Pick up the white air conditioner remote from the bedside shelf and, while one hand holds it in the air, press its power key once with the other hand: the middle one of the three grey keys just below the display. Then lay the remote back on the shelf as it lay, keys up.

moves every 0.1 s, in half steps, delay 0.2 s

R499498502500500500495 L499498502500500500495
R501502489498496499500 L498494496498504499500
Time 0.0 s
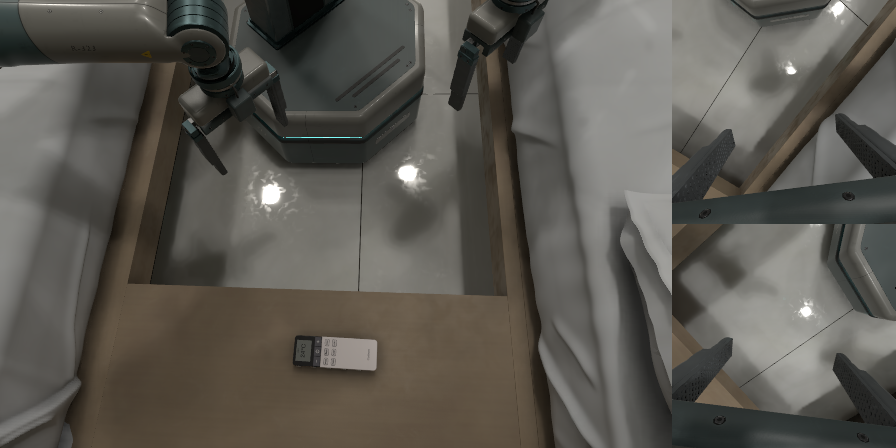C569 R452668352500600500574500567128e369582350 L553661375500600500574500567128e610604436

R503508470498492496494 L492490486494510499494
R508516442497486494500 L485482470488520498500
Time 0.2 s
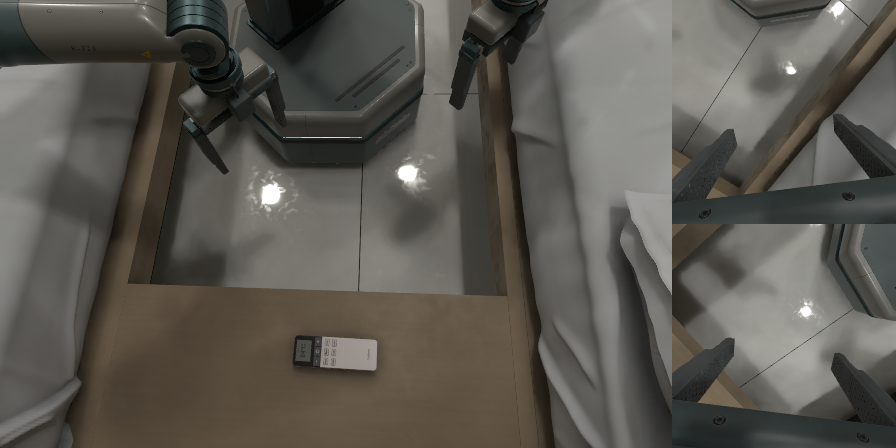C569 R452668352500600501574500567123e369582350 L553661375500600500574500567123e610604436

R509524415494478490495 L475476456483530497495
R513530397494474487500 L471470446480536495500
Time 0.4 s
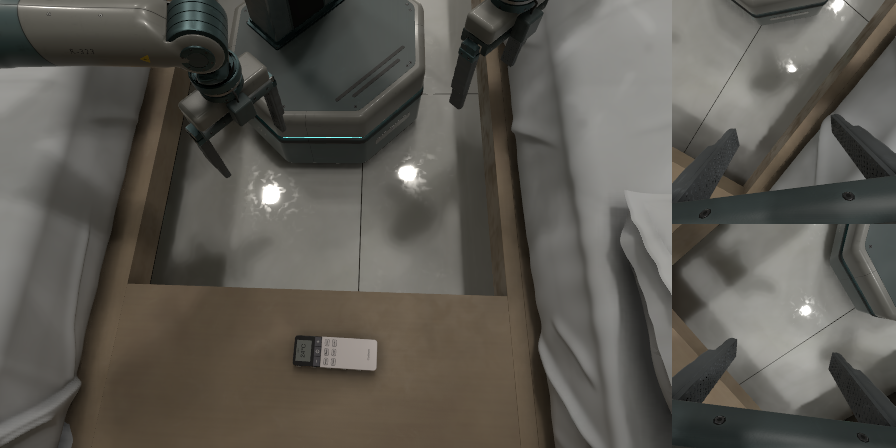C569 R452669349501600500572499569117e369582350 L552660373500600498577501564117e610603436

R513534388492472486494 L468468443478540494494
R514532386493472484500 L469466441478540494500
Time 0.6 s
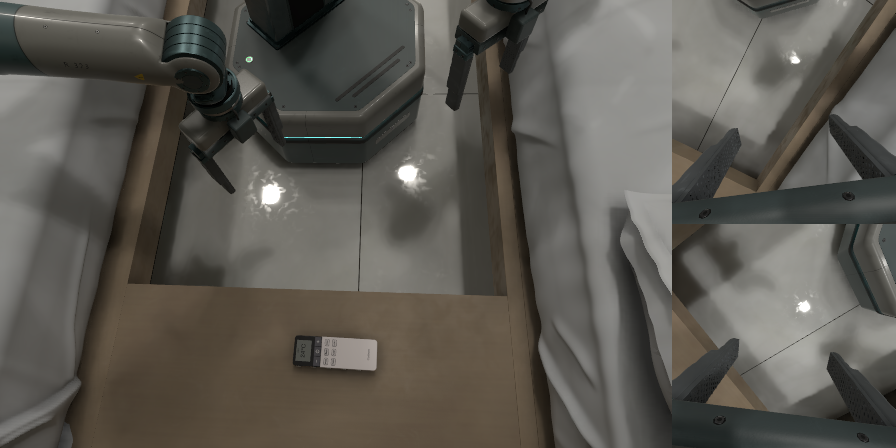C569 R453672341504600499567498574112e369581350 L550658369501600493582503557112e609602434

R514532386490470485495 L468466440477540496495
R514532386490470485500 L467466442477538496500
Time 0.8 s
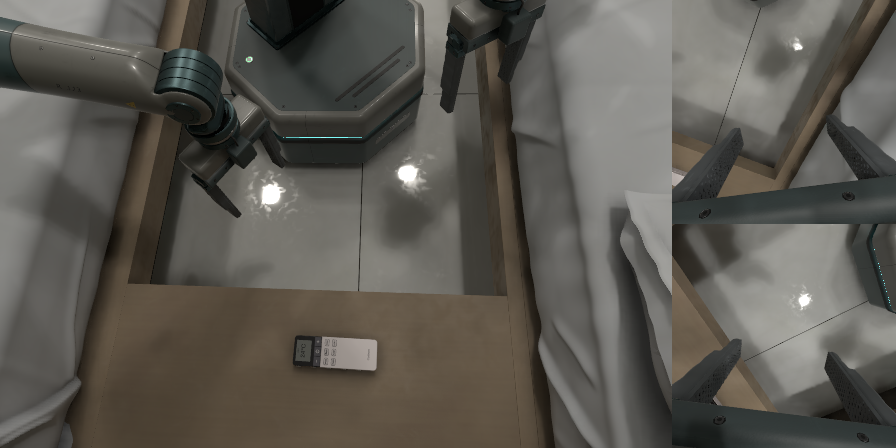C569 R454675331509600498561497579106e369582350 L547655364501599487589505546106e607600432

R516532387490470485494 L467466442477538496494
R514532386490472485500 L464464442478540494500
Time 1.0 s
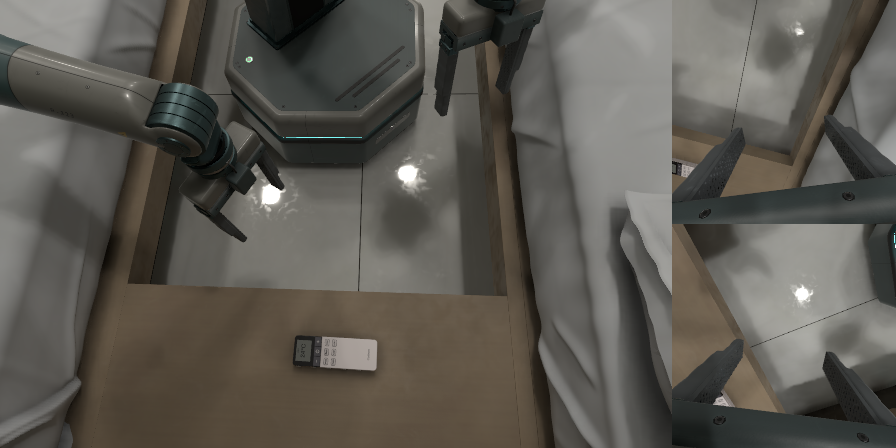C569 R455677324512599497555496583101e369584350 L545653360501598482592506538101e606599430

R514532386492472486495 L467464442478540494495
R513532388492472486500 L466466443477540496500
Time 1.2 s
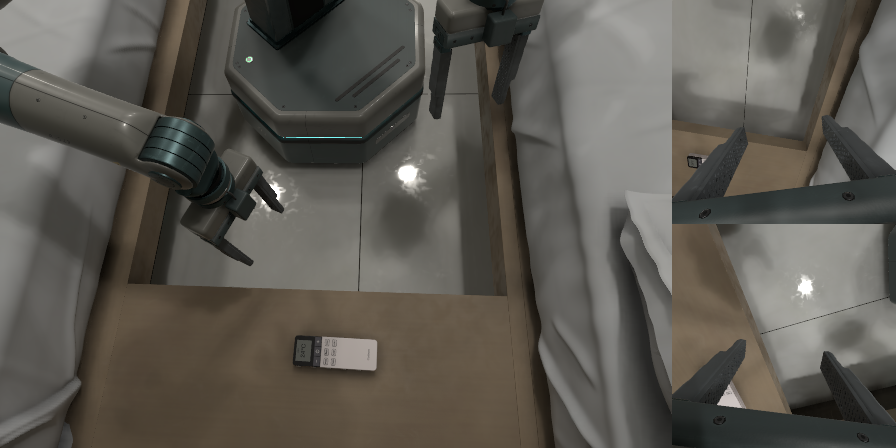C569 R456681311518598496545496589095e370589349 L541650354499596474597507523095e604598429

R515532389492470486500 L467466442477538496500
R515532389490470485500 L466466443477538496500e486484485
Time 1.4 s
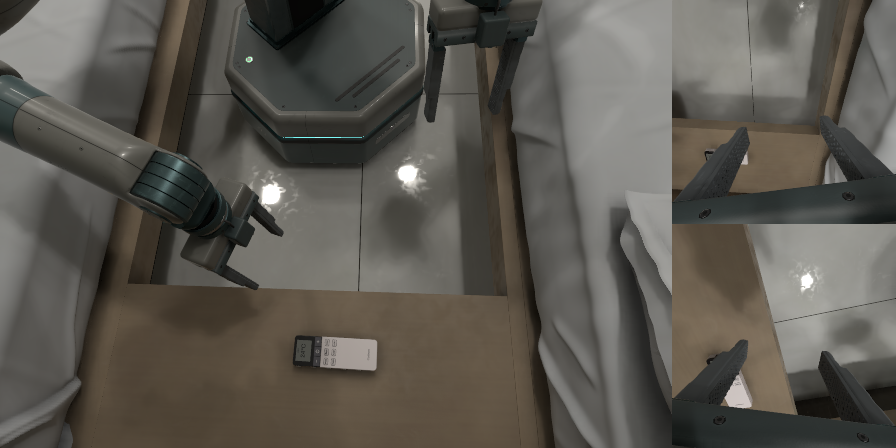C569 R457684301522597496537496593090e372596349 L538647348497595468599507511090e603596427

R517532390490472485500 L464464442477540496500
R516530396492474486500 L466466446477538496500
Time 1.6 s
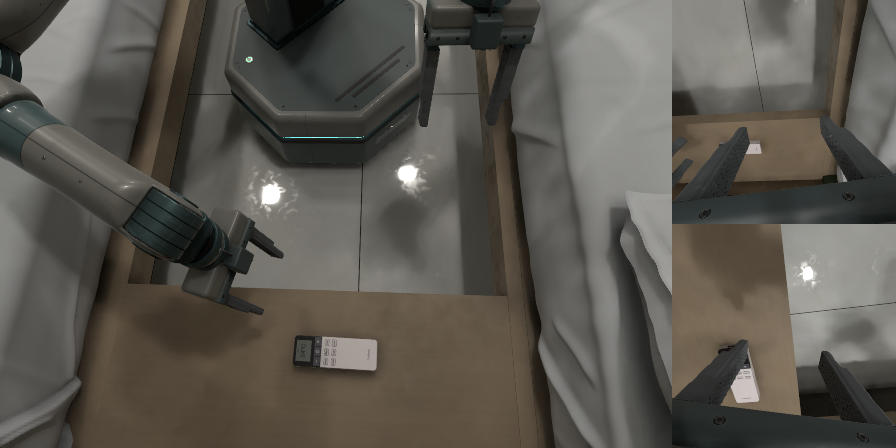C569 R458687292527596496528496596090e375603348 L535644343494592462600506499090e602595426

R516524408493476489500 L470470453480534495500
R513518425493480492500 L475474463483526497500
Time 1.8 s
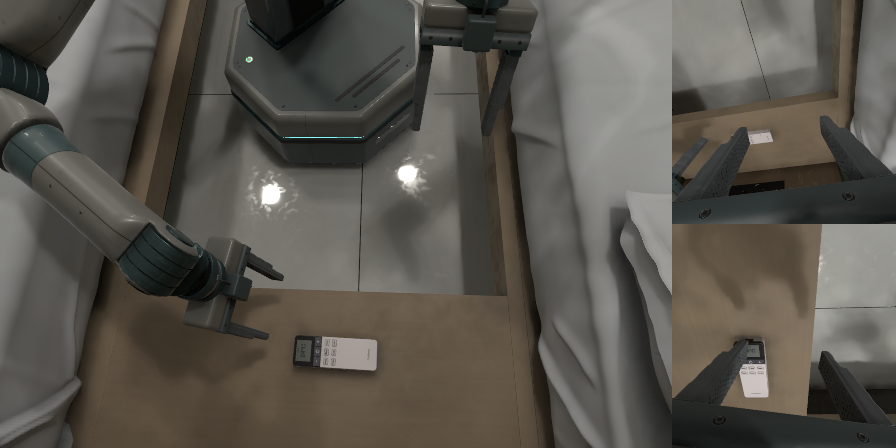C569 R459690282532595496520497598090e379611347 L532641338490590457599504486090e600593425

R509514443492486493500 L481480473488520498500
R506508465496492495500 L488486484491512499500
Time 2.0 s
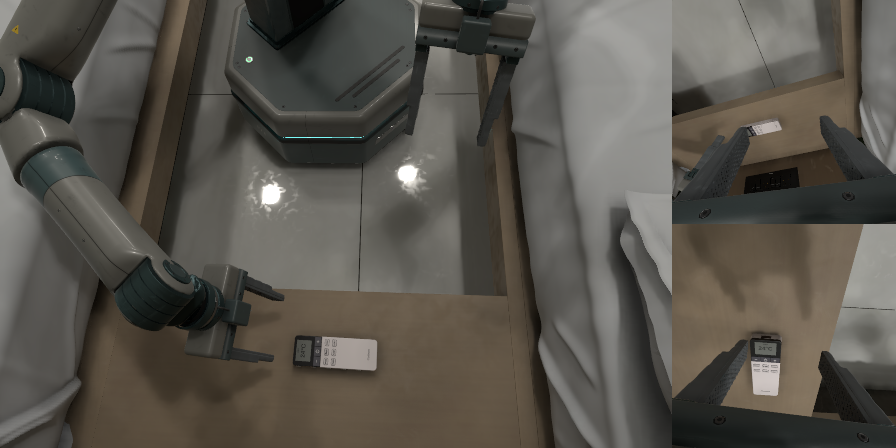C569 R460693274535594498512498599090e385617345 L529639334487587453597502476090e599593424

R503502483497496498500 L492492493496506500500
hold
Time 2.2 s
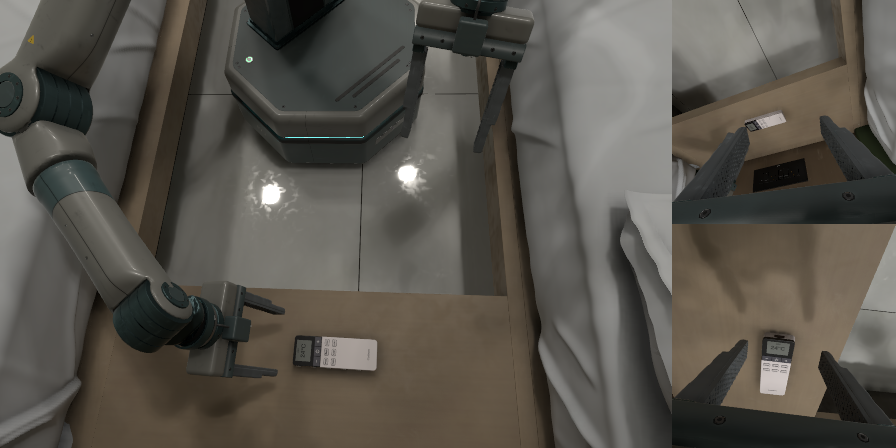C569 R461694270537593498509499600090e390621343 L528638332485586451596501472090e599593423

hold
hold
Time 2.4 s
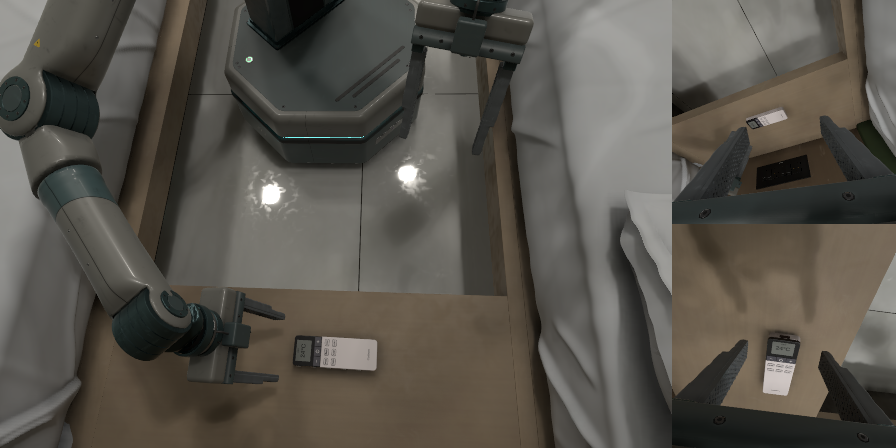C569 R461694268538593498507500600090e392622342 L527637331484585450595500469090e598593423

L501498503
hold
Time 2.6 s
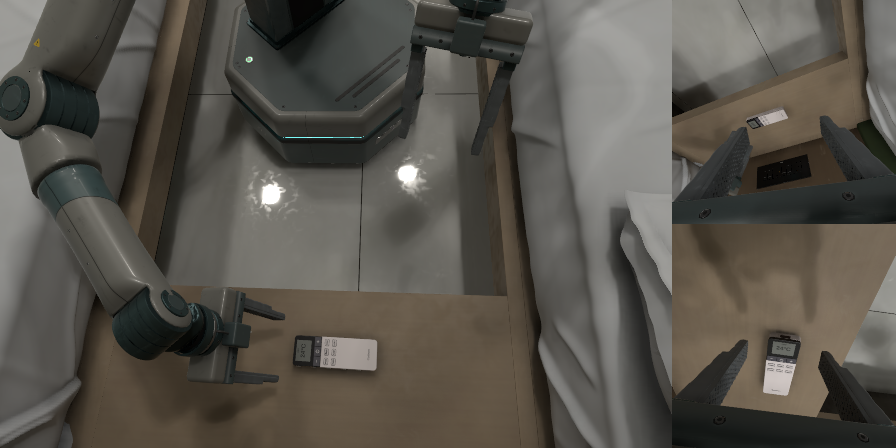C569 R461694268538593497507500600090e392622342 L527637331484585450595500469090e598593423

hold
R499494502 L501496505
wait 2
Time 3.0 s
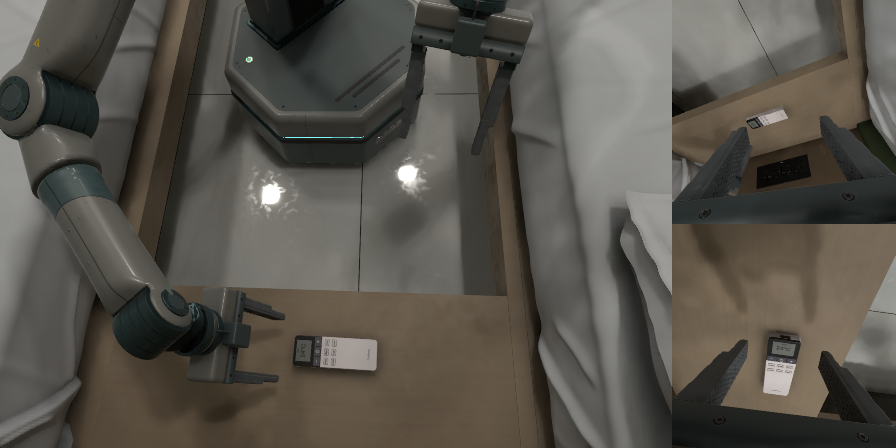C569 R461694268538593497507500600090e392622342 L527637331484585450595500469090e598593423

hold
R503498502501500498500
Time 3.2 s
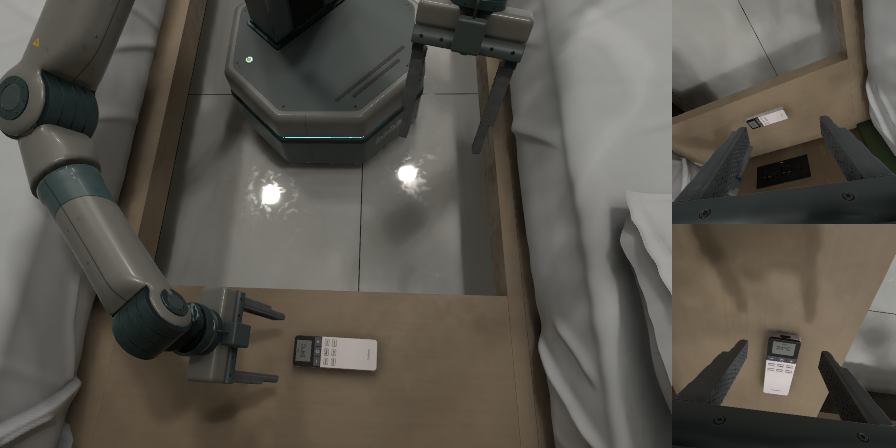C569 R461694268538593497507500600090e392622342 L527637331484585450595500469090e599593423

R513508501499500490500
R529520502499500481500
R540532502498500471500
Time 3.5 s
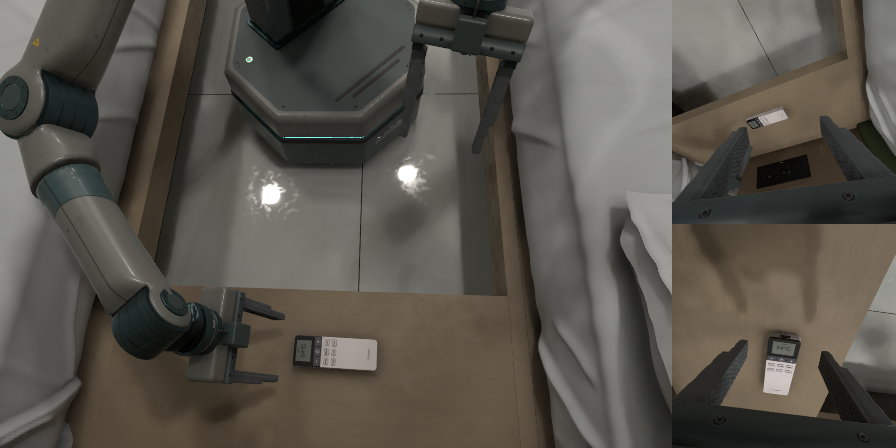C569 R461694268538593497507500600090e392622342 L527637331484585450595500469090e599593423

R548536500498500467500
R547538499497500468500
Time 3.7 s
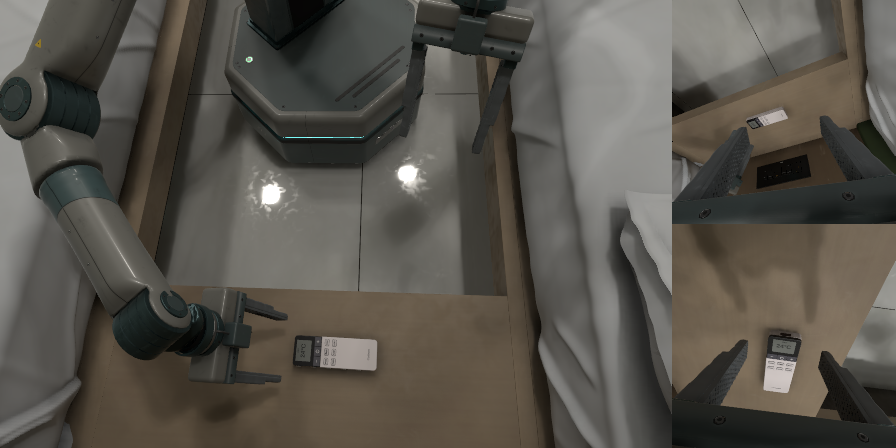C569 R463696268542591497507500600090e392623343 L527637331484585450595500469090e599593423

R544540500499500474500
R534540501498500483500
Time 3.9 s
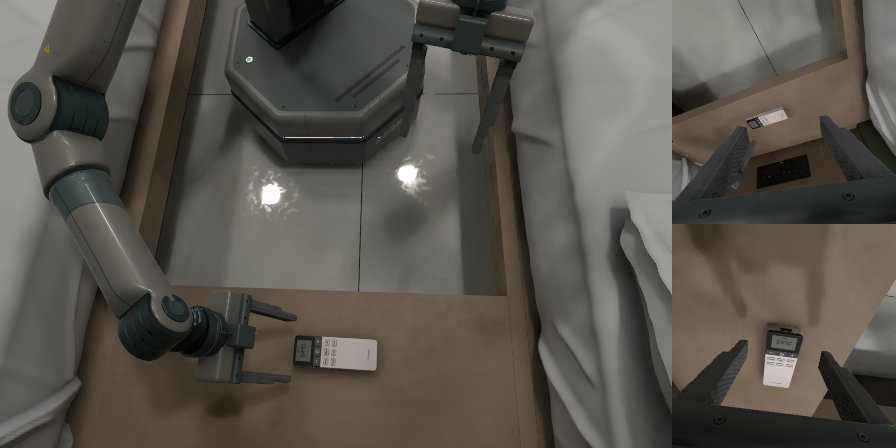C569 R467699268551586497507500600090e393627344 L527637331484585450595500469090e599593423

R527538502498500492486
R520532502
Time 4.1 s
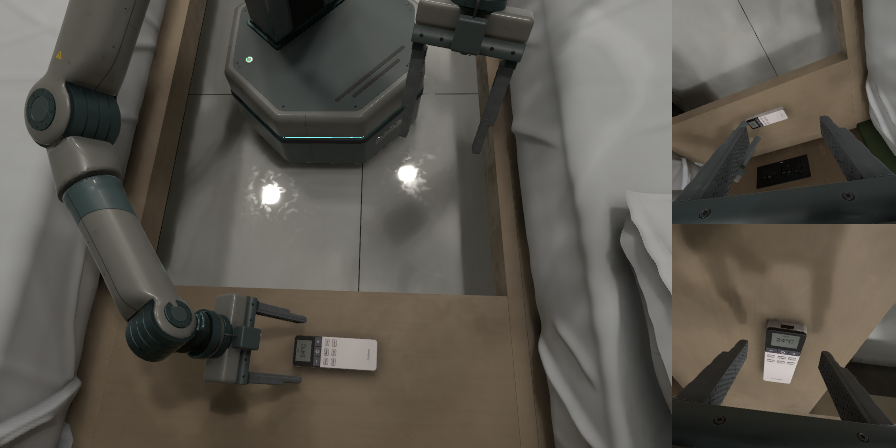C569 R470702267556583497507500600090e396632345 L527637331484585450595500469090e599593423

R516524500
hold
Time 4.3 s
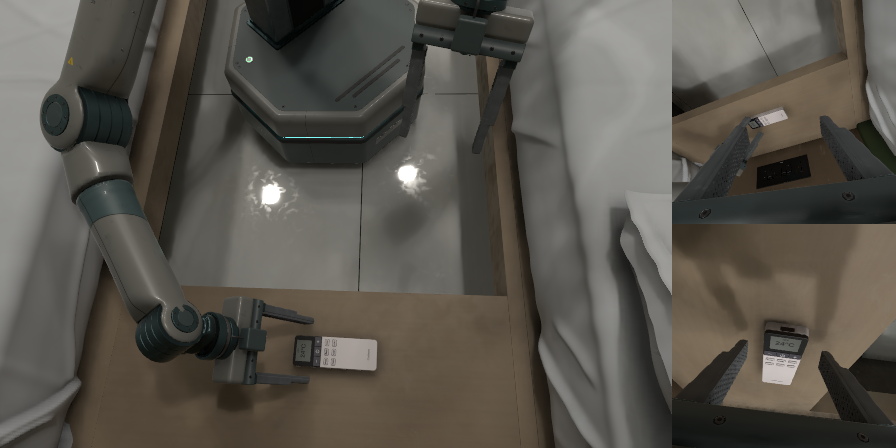C569 R474706267561579496507500600088e398635346 L527637331484585450595500469090e599593423

hold
R501498503
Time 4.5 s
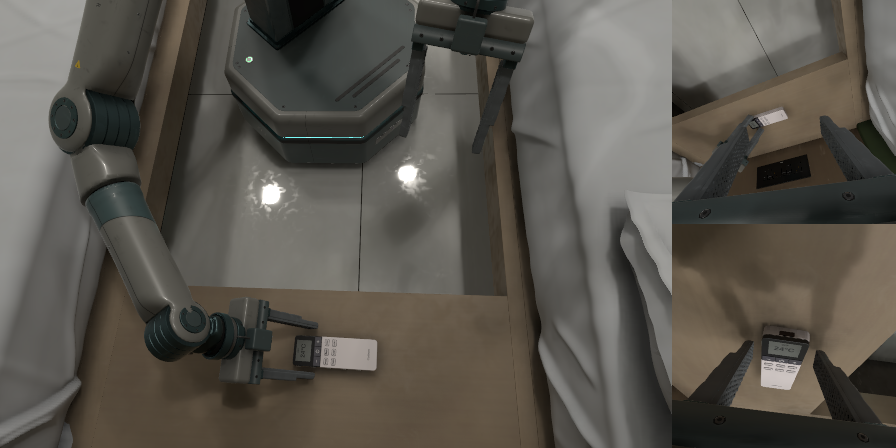C569 R475709267561579496507500600076e400637346 L527637331484585450595500469090e599593423

R501498503500500500466
hold
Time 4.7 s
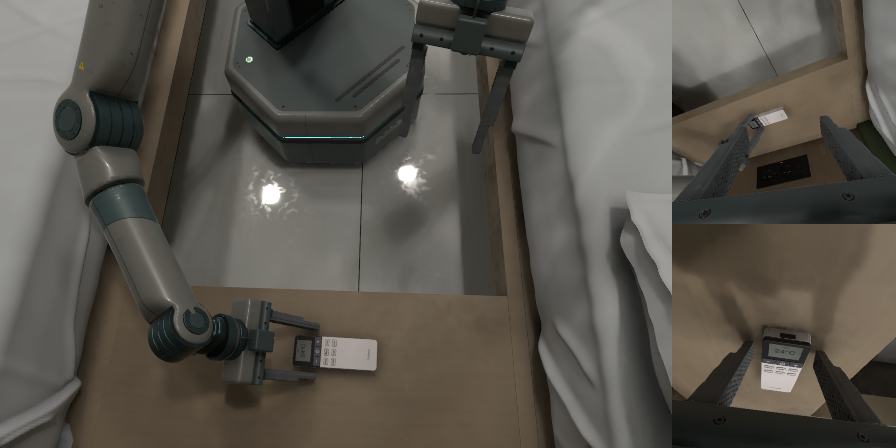C569 R476710267561579496507500600076e401637346 L527637331484585450595500469090e599593423

hold
hold
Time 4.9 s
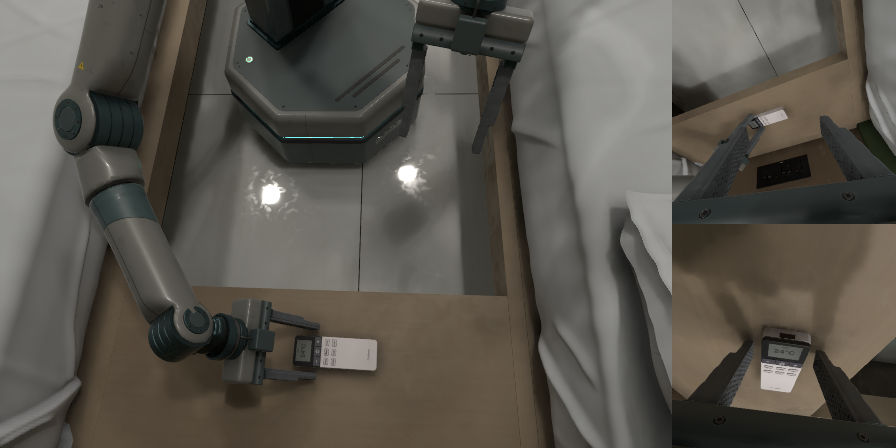C569 R476710267561579496507500600071e401637346 L527637331484585450595500469090e599593423

R499496502
hold
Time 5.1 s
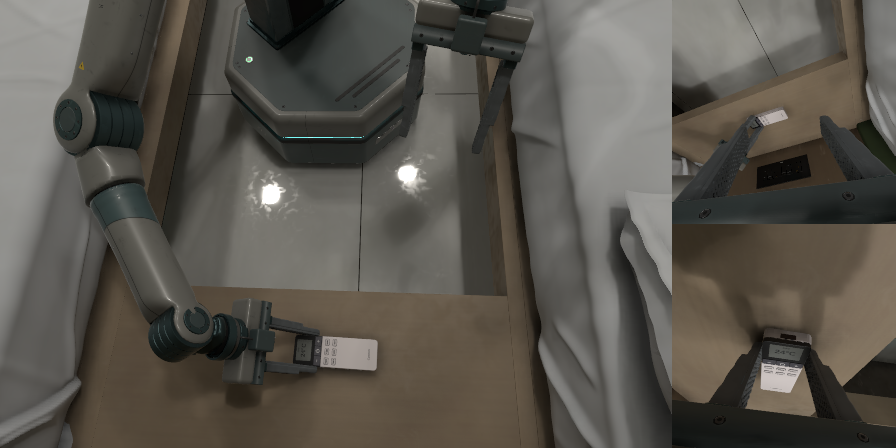C569 R476710267561579496507500600053e401637346 L527637331484585450595500469090e599593423

hold
R499474502
R502450504
R507416511
R517396523
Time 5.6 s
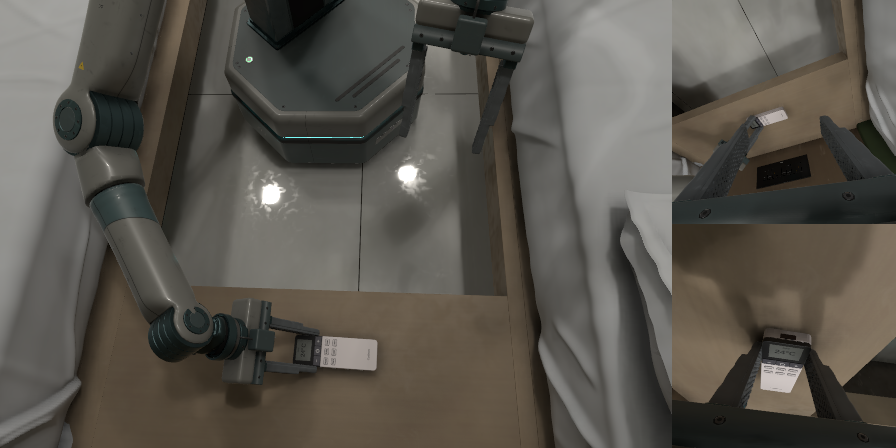C569 R476710267561579496507500600053e400637346 L527637331484585450595500469090e599593423

R526392540500494500500e460450493
R535402555500488500500 L500498500
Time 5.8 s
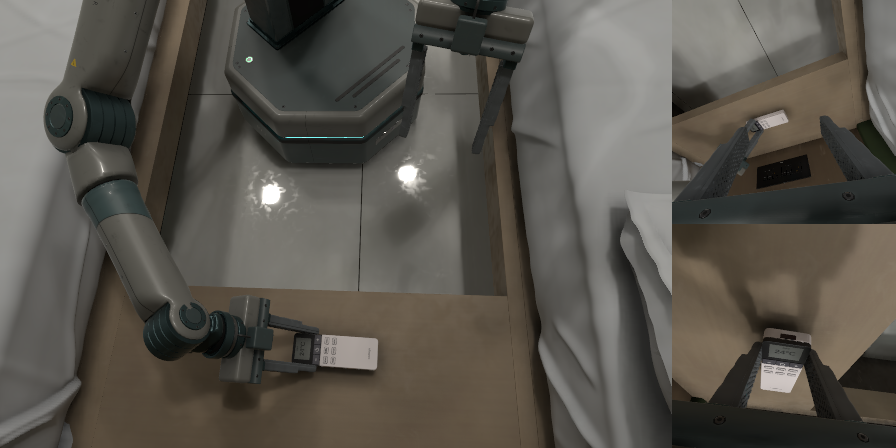C569 R476704268560580496507500600053e398634346 L527637331484585450595500469090e599593423

R542420568501478498500 L496500491
R547432575501470498500 L492504477
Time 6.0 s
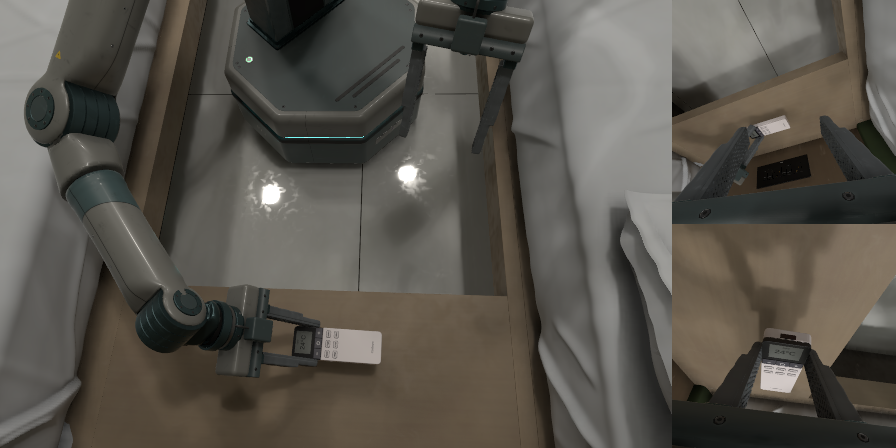C569 R478694270560580496506500600053e393630345 L527637331484585450595500469090e599593423

R552436583501466498500 L487510463
R558434588501466498500 L483514449
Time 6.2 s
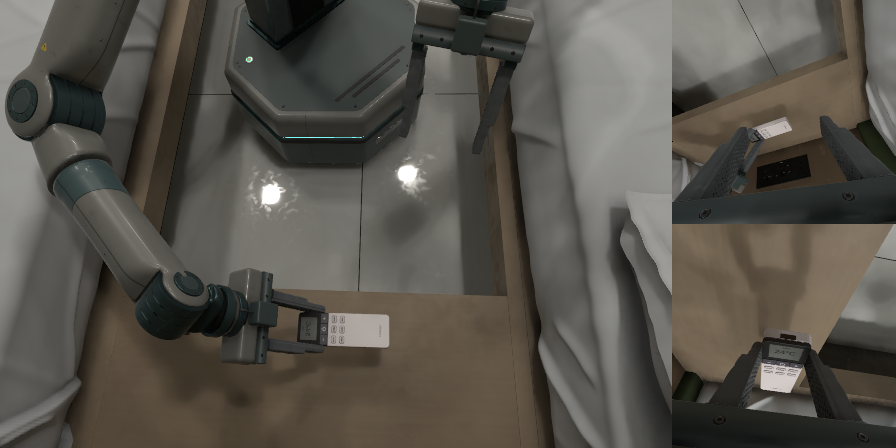C569 R482687276560580499501501600053e391626345 L527637331484585450595500469090e598593423

R562432593501468498500 L483516442
R563432596501470498500 L481516441
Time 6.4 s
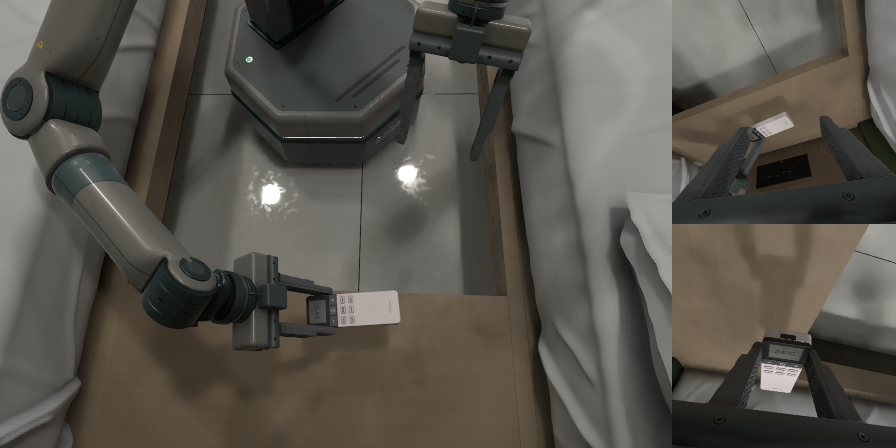C569 R486682282560580505491500600053e391625344 L526638328484585450595500469090e596593421

R562432598500470500500 L483522442
R560432597500470500500 L482528446
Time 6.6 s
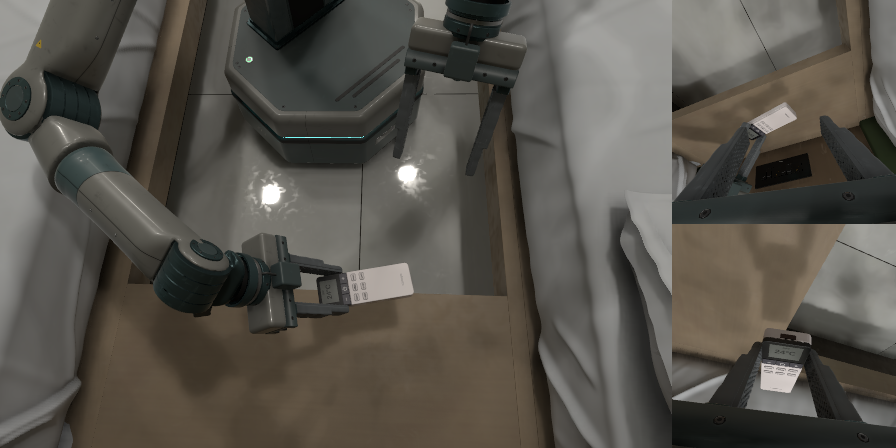C569 R491676290559580511482500598053e391624343 L525639323484585451595500469090e592594418

R554436586500472500500 L486534455
R547444575503476499500 L489534466
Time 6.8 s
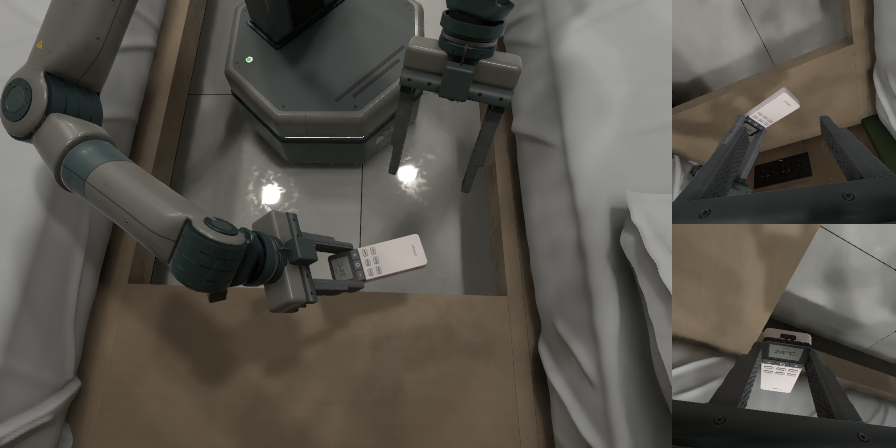C569 R497671298558580516473500596053e393623342 L523641317484585451595500469090e588594416

R537456560503482499500 L492530477
R530466545501486498500 L495524485
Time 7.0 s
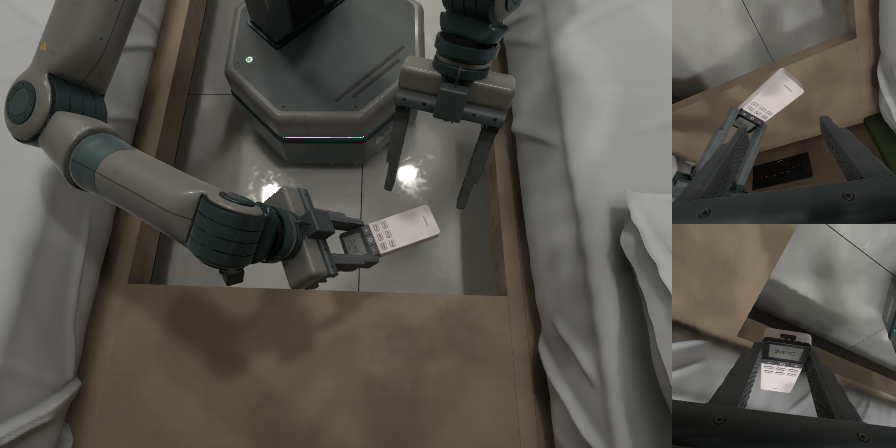C569 R502665306556580521465501594053e395623341 L521644313484586451595500469090e583596414

R517480526
L498504499
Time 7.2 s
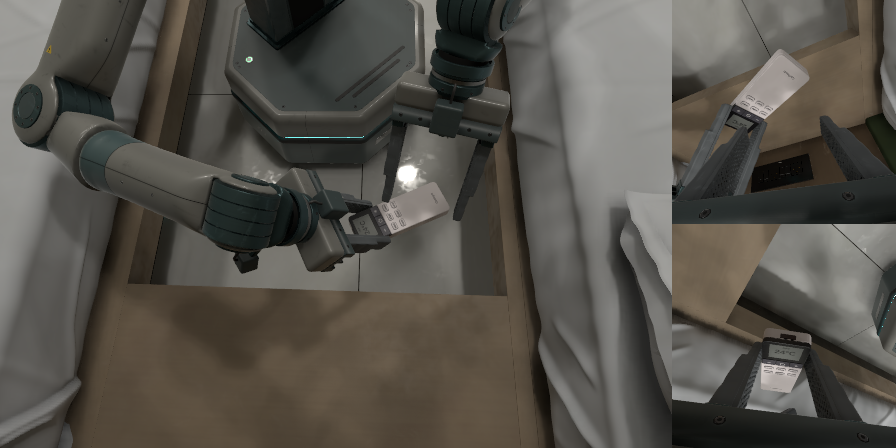C569 R505661312555580525459500591053e398623339 L521648310484585451595500469090e581598413

hold
L501498503
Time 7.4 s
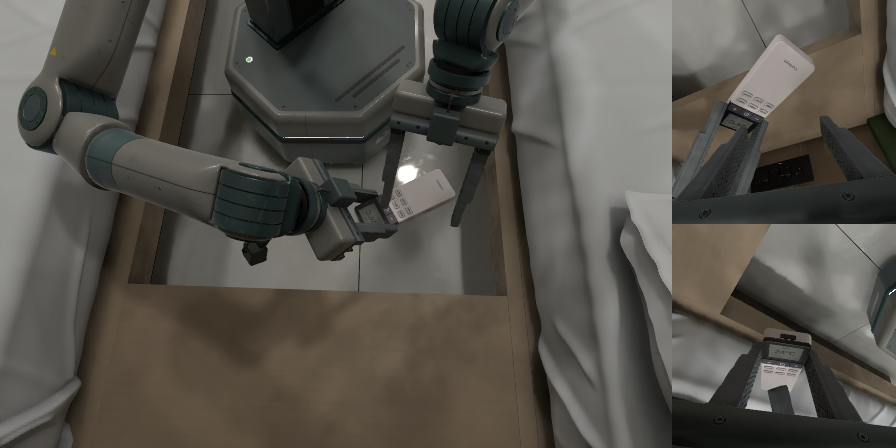C569 R507659314554580526456500590053e400623339 L520649309484585450595500469090e580599412

R499496502
L501500503
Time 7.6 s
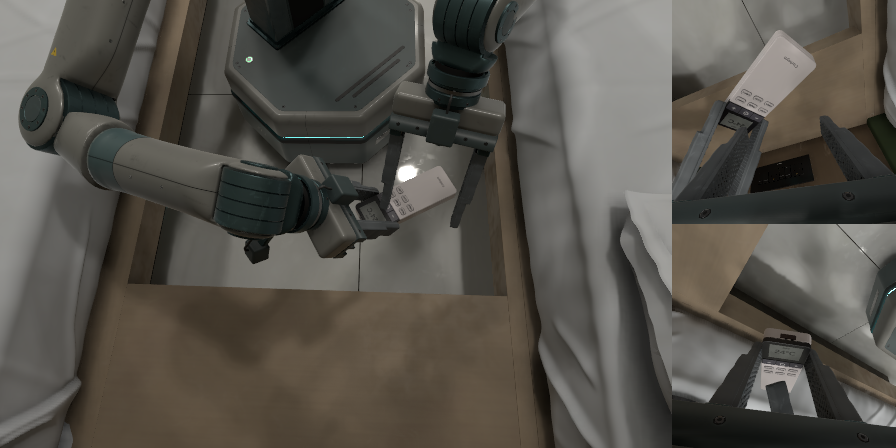C569 R508659315554580527456500590053e400624339 L520650309484585450595500469090e580599412

L501508503
L501518503e499506502
L501526503
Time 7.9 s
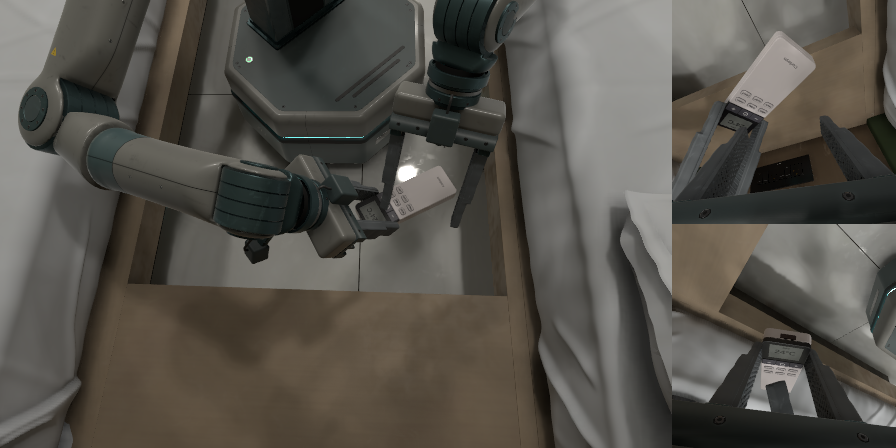C569 R508659315554580527456500590053e400623339 L520650309484585450595500469090e580599412

L501526503
L501524503
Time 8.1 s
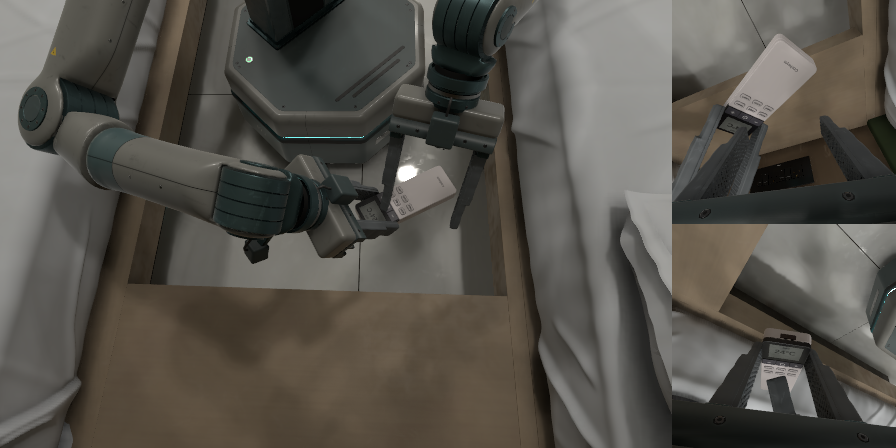C569 R508659315554580527456500590053e400623339 L520652309484585450595500469090e580599412

L501518503
L499514502
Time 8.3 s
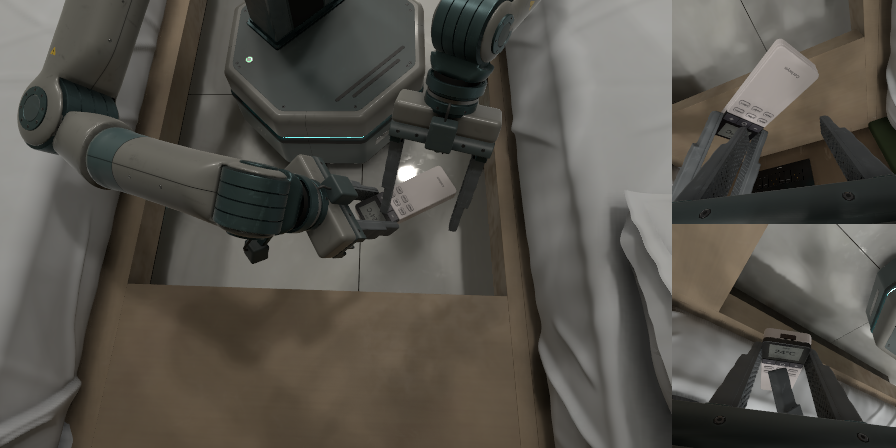C569 R508659315554580526456500590053e399623339 L520654309484585450595500469090e580600413

L499512502
hold
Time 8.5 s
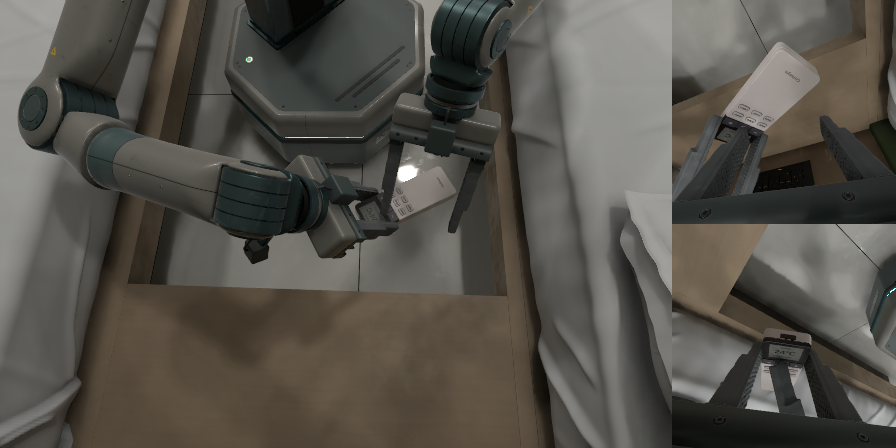C569 R507659315554580526456500590053e399623339 L520656309484585450595500469090e580601413

L502504501
L501490503
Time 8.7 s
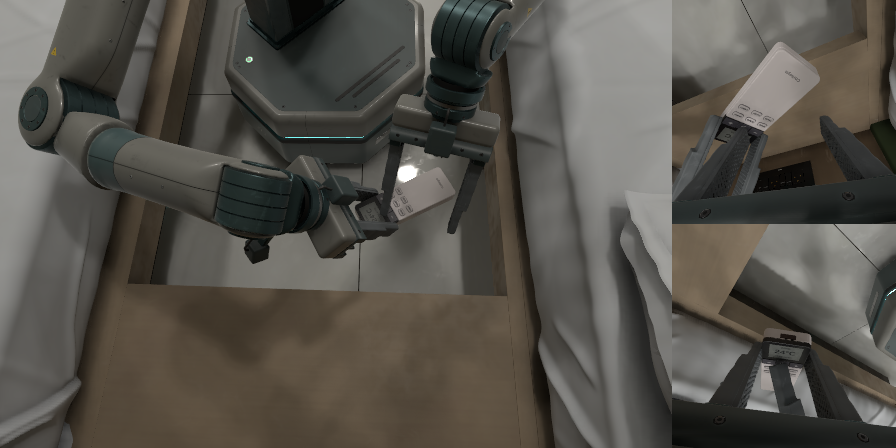C569 R507660315553580526456500590053e400623339 L520656309483585450595501469090e580602413

L501470503
L499446502
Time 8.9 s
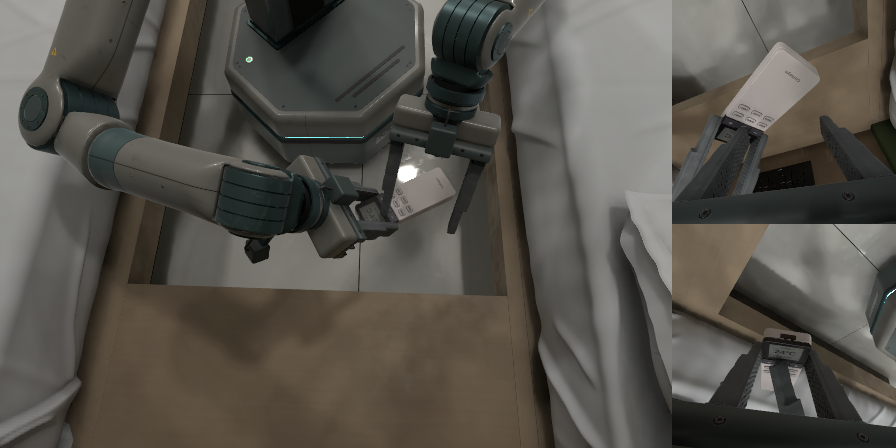C569 R507660315553580526456500590053e400623339 L520656309483585450595501469090e580602413

L499428502
L499442502
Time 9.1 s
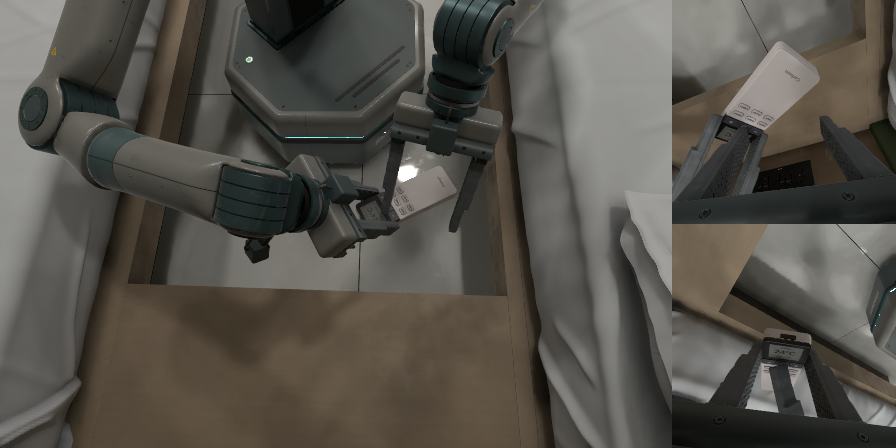C569 R508659315554580526456500590053e400623339 L520654310483585450595501469090e580601413

L501468503
hold
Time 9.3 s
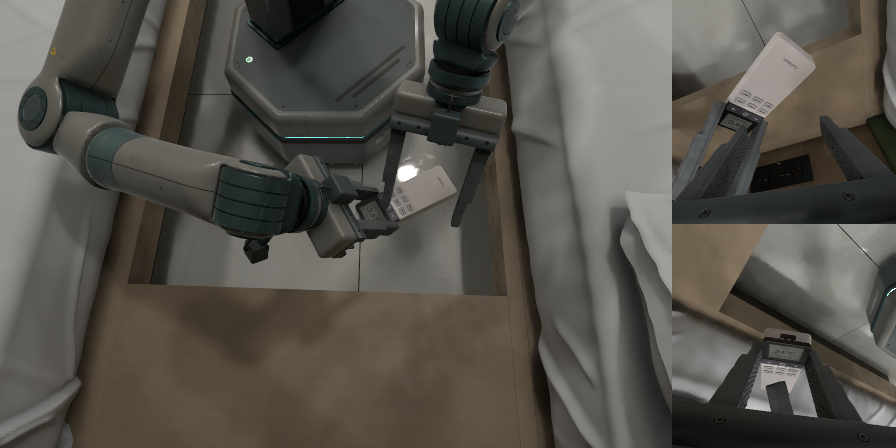C569 R508659315554580527456500590053e399623339 L520648309484585450595500469090e580598412

hold
hold
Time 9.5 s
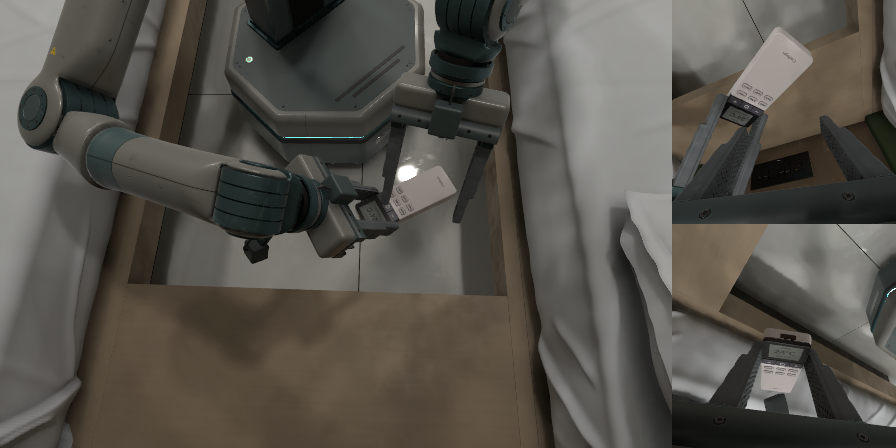C569 R508659315554580526456500590053e399623339 L520646310484585450595500469090e580596412

R495504493500502500500 L505492519
R486512480500506500500 L511484536
R474526460500512500500 L519472564
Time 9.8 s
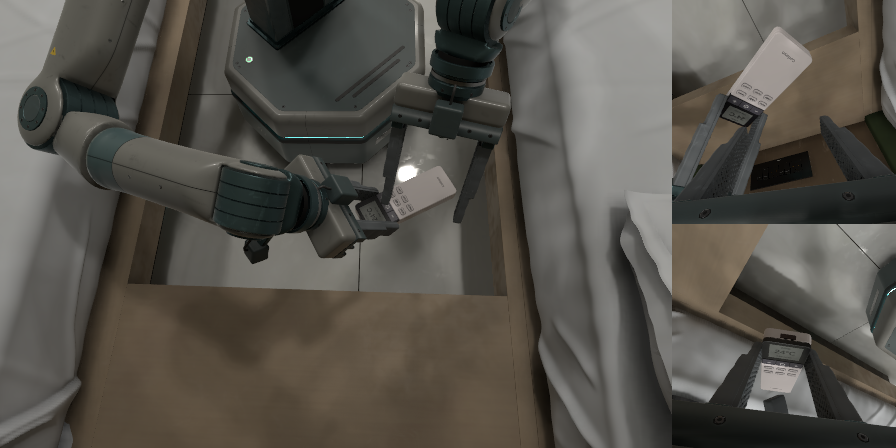C569 R508659315554580527456500590053e399623339 L520646309484585450595500469090e580596412

R464536447500518500500 L523466580e566484538
R452550427500524500500 L525466586
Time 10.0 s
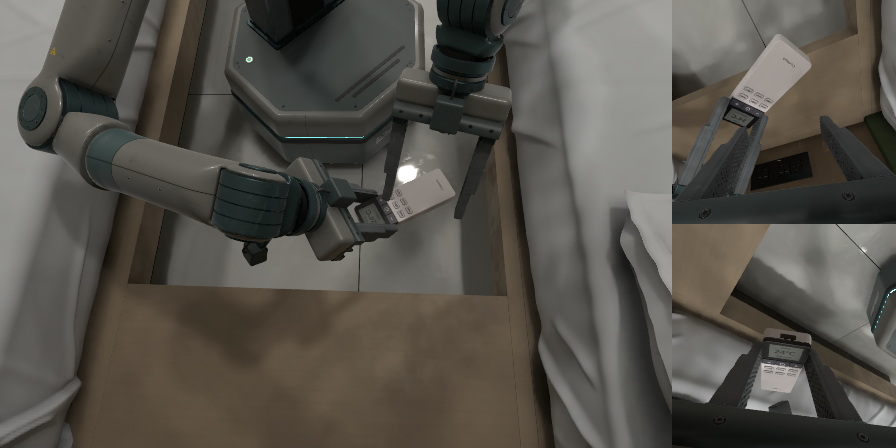C569 R507660313554580526457500590053e399623339 L521645312484585450595500469090e583596413

R443558414500528500500 L524468578
R438564407498530499500 L519474564
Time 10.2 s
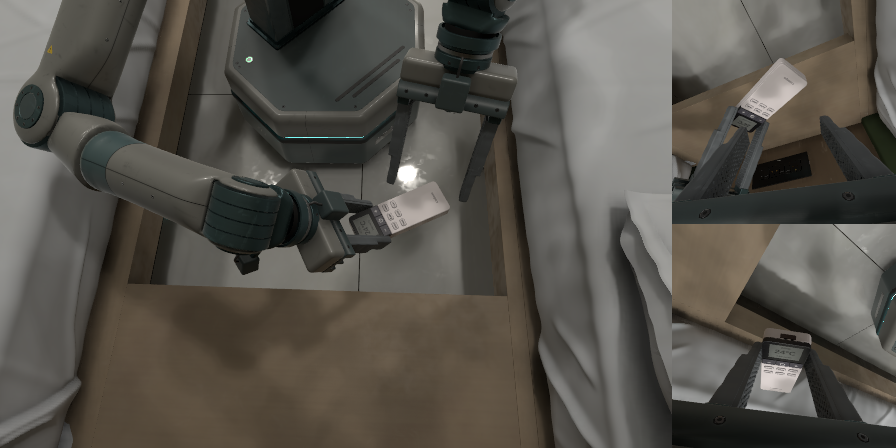C569 R505662310555580525460500591053e397623340 L523643316484585450595500469090e588595416

R436566406498532499500 L513480546
R437566404498532499500 L507488527
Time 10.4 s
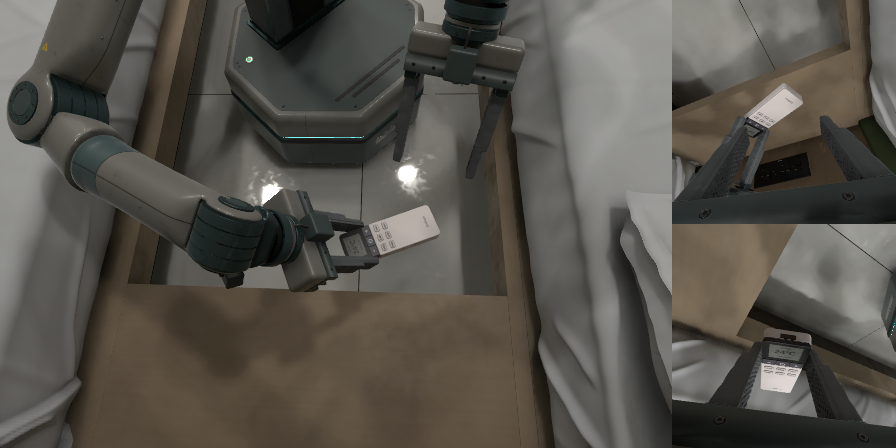C569 R499668302557580520468499595053e395624341 L525639325484585450595500470090e594594420

R436566406500532500500 L504494514
R442560412500534500500e499510506
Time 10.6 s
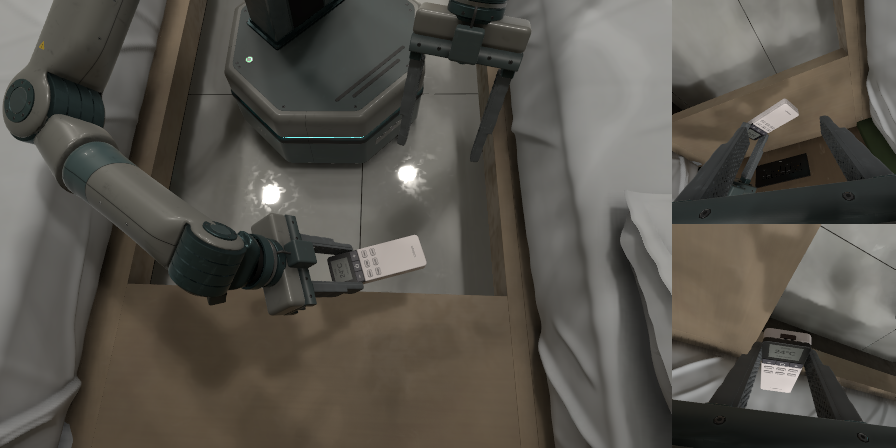C569 R494674294559579514477500597053e392624343 L527638329484585450595500469090e598593422

R447558419499536502500
R453564429497530501500
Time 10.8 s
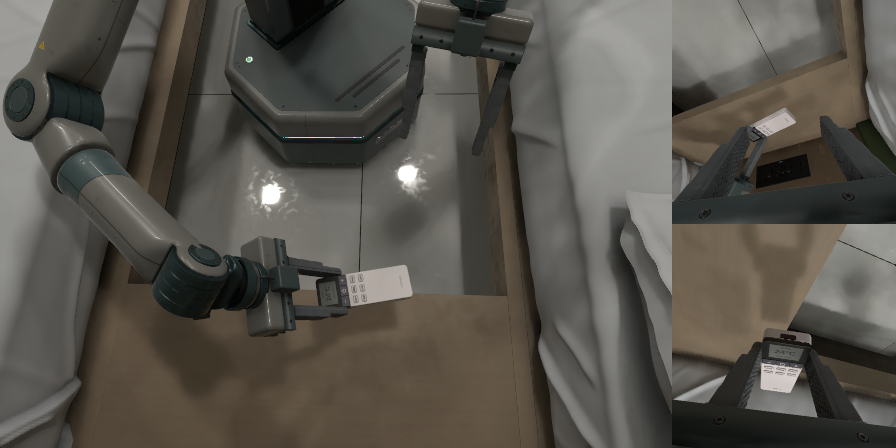C569 R488680285561579509487499599053e392625344 L527637331484585450595500469090e598593423

R458576437497520501500
R467586453500510500500
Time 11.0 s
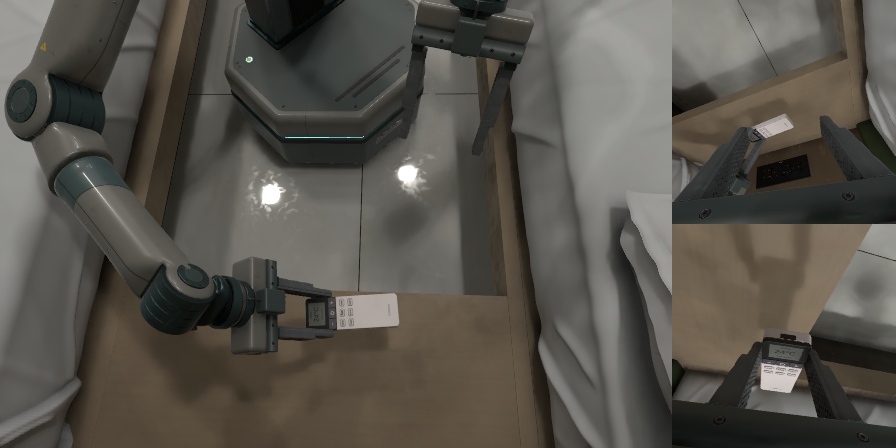C569 R483686278561579503497499600053e391626345 L527637331484585450595500469090e598593423

R478588466500506500500
R487576483
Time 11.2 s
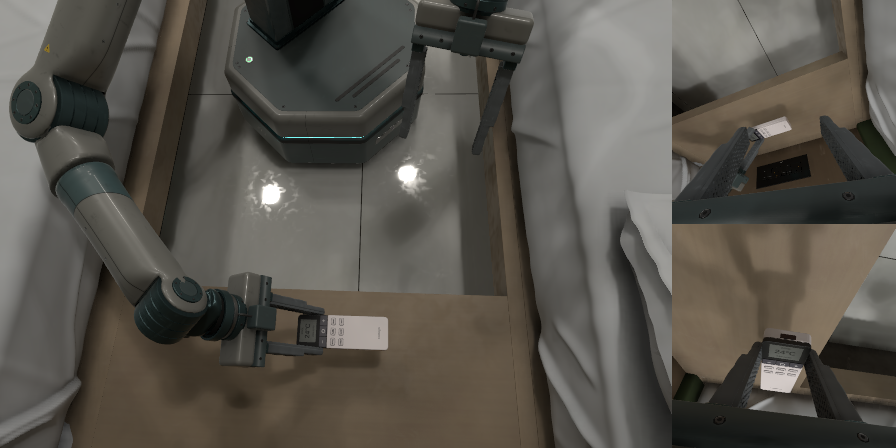C569 R480690273561579498503499600053e393628345 L527637331484585450595500469090e598593423

R495562493
R499542497
